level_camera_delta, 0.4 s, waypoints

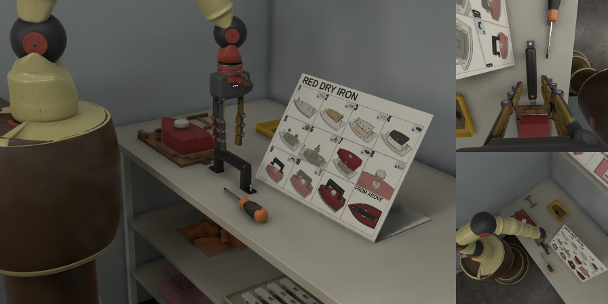R 8 591 1577, 0 100 1, -84 1 -54, 44. Base. Camera 701, 0 37 93, 100 -1 0

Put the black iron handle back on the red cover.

R509509487498500499500 B501500500
